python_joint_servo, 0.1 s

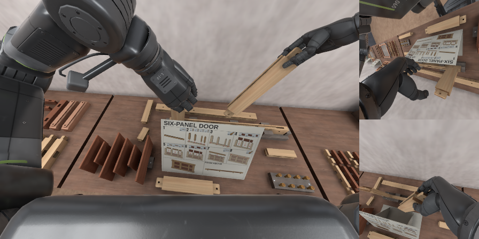R joints 82 72 -49 95 102 -90 53, 437 -340 463, -16 61 -77, 93 -17 -33, 22, tips 15 27 124, 21 65 125, 4 65 125, -12 64 121, -28 62 109. L joints 97 28 -60 128 96 -89 -51, 317 16 443, 72 -10 -68, 58 63 52, 64, tips 15 -7 124, 21 -86 125, 4 -87 125, -13 -86 122, -27 -89 109. Torso joints 392. Base. Head 0 55. Camera 63 -1 674, 57 0 -82, 0 -100 0
right.servo_j([1.432, 1.258, -0.848, 1.666, 1.775, -1.568, 0.932])
right.gripper.move(0.022)
right.move_thumb(0.015, 0.027, 0.124)
right.move_index(0.021, 0.065, 0.125)
right.move_middle(0.004, 0.065, 0.125)
right.move_ring(-0.012, 0.064, 0.121)
right.move_little(-0.028, 0.062, 0.109)
left.servo_j([1.686, 0.485, -1.039, 2.232, 1.674, -1.549, -0.884])
left.gripper.move(0.064)
left.move_thumb(0.015, -0.007, 0.124)
left.move_index(0.021, -0.086, 0.125)
left.move_middle(0.004, -0.087, 0.125)
left.move_ring(-0.013, -0.086, 0.122)
left.move_little(-0.027, -0.089, 0.109)
torso.move(0.392)
base.move(0.000, 0.000, 0.000)
head.move(-0.001, 0.958)

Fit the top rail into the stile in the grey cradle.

right.servo_j([1.412, 1.316, -0.840, 1.603, 1.725, -1.589, 0.727])
right.gripper.move(0.008)
right.move_thumb(0.016, 0.054, 0.114)
right.move_index(0.020, 0.049, 0.120)
right.move_middle(0.004, 0.057, 0.123)
right.move_ring(-0.012, 0.060, 0.120)
left.move_thumb(0.016, -0.007, 0.124)
left.move_ring(-0.013, -0.087, 0.122)
left.move_little(-0.028, -0.090, 0.109)
